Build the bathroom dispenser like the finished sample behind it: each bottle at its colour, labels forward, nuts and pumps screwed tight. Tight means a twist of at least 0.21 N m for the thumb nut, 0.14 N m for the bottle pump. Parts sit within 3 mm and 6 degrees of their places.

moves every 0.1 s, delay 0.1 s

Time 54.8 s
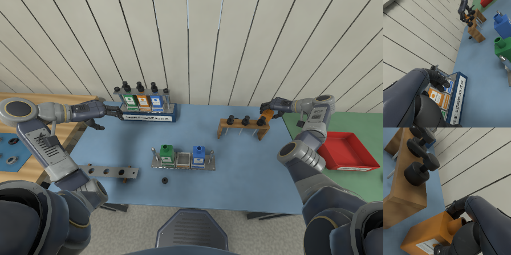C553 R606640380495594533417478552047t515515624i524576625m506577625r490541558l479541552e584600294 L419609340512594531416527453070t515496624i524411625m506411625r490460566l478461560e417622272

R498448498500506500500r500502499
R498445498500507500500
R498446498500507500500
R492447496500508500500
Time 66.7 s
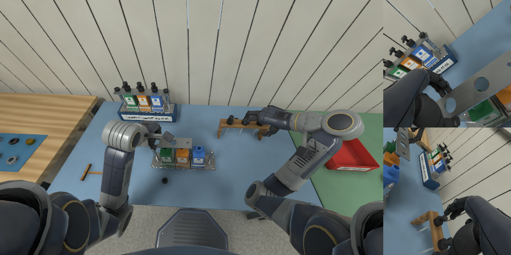C553 R564609332492594533422473556071t515504625i524589625m506589625r490540566l479539559e559627271 L467622325499600500494500400042t515483624i523426625m507426625r490457557l478458551e438632260

L547504495e504496521
L541506494e507496517
L530505494
L519503495
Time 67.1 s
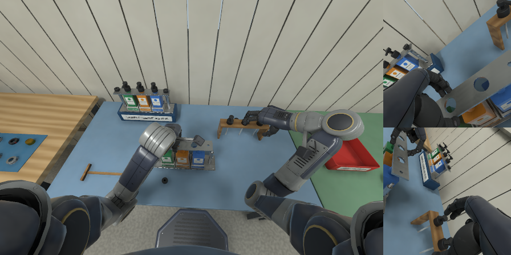C553 R564609332491594533422473556071t515504625i524589625m506589625r490540566l479539559e559627271 L488625323499600500494500400042t515483624i523426625m507426625r490457557l478458551e440630269

L510501497
hold
hold
hold
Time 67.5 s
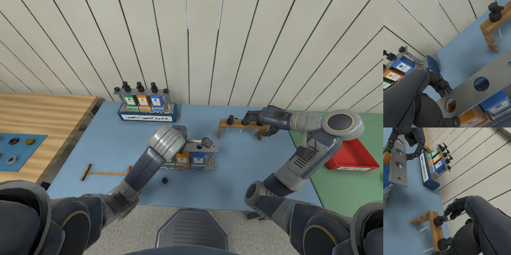C553 R564609332491594533422473556071t515504625i524589625m506589625r490540566l479539559e559627271 L491625322500600500494500400042t515483624i523426625m507426625r490457557l478458551e441629271

hold
hold
L498499499
hold
hold
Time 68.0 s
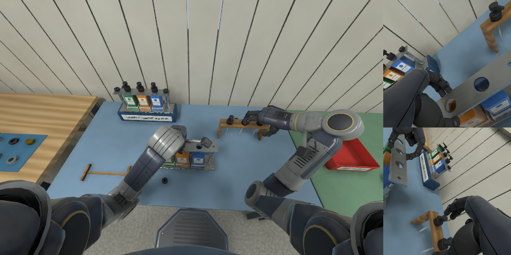C553 R564609332491594533422473556071t515504625i524589625m506589625r490540566l479539559e559627271 L490625322500600500494500400042t515483624i523426625m507426625r490457557l478458551e441630270

hold
Lt503466490i499517496m499515495r499500499
L500502498500500501500
L500504498500500502500
L500504499
L500504499
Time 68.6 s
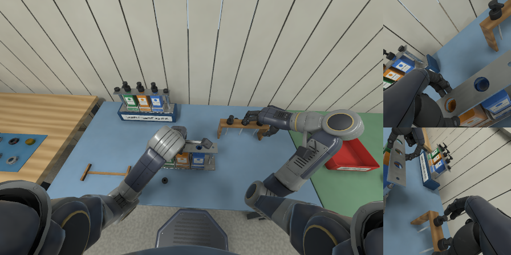C553 R564609332491594533422473556071t515504625i524589625m506589625r490540566l479539559e559627271 L490626322498600500494500400042t515483624i524426625m507426625r489457556l478458551e441630269

L500504499t502467491
L500504499
L499505499t503468491i498516496
L499505499t503469492
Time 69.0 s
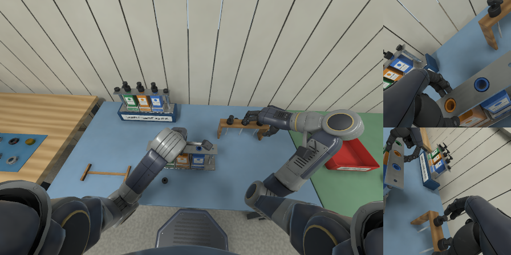C553 R564609332491594533422473556071t515504625i524589625m506589625r490540566l479539559e559627271 L490629322498600500494499400042t514483624i524426625m507426625r489457556l478458551e441631266

L500504499
L499504499t503470492i498515497m499514496
L499504499
L500504499500501500500
